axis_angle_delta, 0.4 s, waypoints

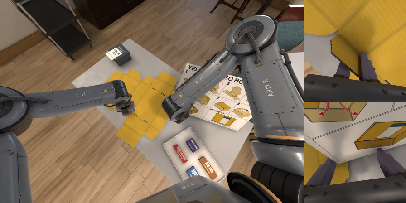R 353 -237 828, 29 -29 -91, -74 -67 -2, 94. L 451 50 821, 2 4 -100, -29 -96 -4, 22. Base. Head -20 69. Camera 212 -20 1505, 34 -13 -93, -35 -94 0

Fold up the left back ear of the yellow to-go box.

right position: -0.4 -1.3 -0.3; rotation: -0.80 0.09 -0.60 1.6
left position: 0.5 1.7 -0.2; rotation: 0.96 -0.22 0.15 3.4; gripper: 1.2
base: 0.0 0.0 0.0
